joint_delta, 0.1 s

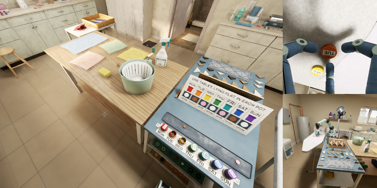R joints 36 41 63 7 69 -37, 490 -359 134, -1 1 -100, 100 -2 -1, 48, tips 0 -32 132, 28 16 133, -27 16 133. Torso joints 202. Base. Camera 38 255 665, 51 38 -77, 60 -80 0

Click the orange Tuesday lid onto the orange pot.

R508525458500512505501t500500500i500500500m500500500 B500500500
